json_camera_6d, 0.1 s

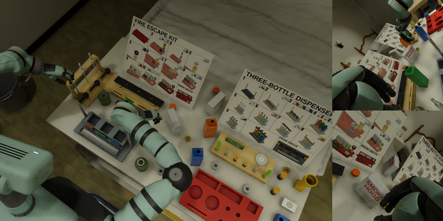R -61 47 1126, 1 45 89, 92 -36 17, 16, tips 12 25 105, 18 54 105, 4 54 105. L -396 -114 1098, 20 42 89, -97 20 13, 14, tips 12 -26 105, 18 -53 106, 3 -53 105. Base. Camera 1192, 0 -45 -89
{"right": {"position": [-0.061, 0.047, 1.126], "rotation": [-0.397, -0.816, 0.420, 0.918, -0.360, 0.168], "gripper": 0.016, "thumb": [0.012, 0.025, 0.105], "index": [0.018, 0.054, 0.105], "middle": [0.004, 0.054, 0.105]}, "left": {"position": [-0.396, -0.114, 1.098], "rotation": [0.128, 0.885, -0.447, -0.971, 0.205, 0.127], "gripper": 0.014, "thumb": [0.012, -0.026, 0.105], "index": [0.018, -0.053, 0.106], "middle": [0.003, -0.053, 0.105]}, "base": [0.000, 0.000, 0.000]}

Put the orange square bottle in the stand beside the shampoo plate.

{"right": {"position": [0.000, 0.041, 1.119], "rotation": [-0.274, -0.854, 0.442, 0.961, -0.251, 0.113], "gripper": 0.016, "thumb": [0.012, 0.025, 0.105], "index": [0.018, 0.054, 0.105], "middle": [0.004, 0.054, 0.106]}, "left": {"position": [-0.396, -0.114, 1.098], "rotation": [0.128, 0.885, -0.447, -0.971, 0.204, 0.127], "gripper": 0.014, "thumb": [0.012, -0.026, 0.105], "index": [0.018, -0.053, 0.106], "middle": [0.003, -0.053, 0.105]}, "base": [0.000, 0.000, 0.000]}
